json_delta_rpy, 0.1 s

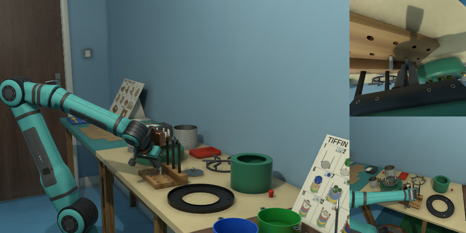R 337 -206 55, 62 17 -77, -26 97 0, 7. Camera -799 -1504 614, 68 71 -20, 72 -70 -2

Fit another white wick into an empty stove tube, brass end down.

{"arm": {"position": {"x": 3.2, "y": 3.1, "z": 14.5}, "grip": 0.00}}
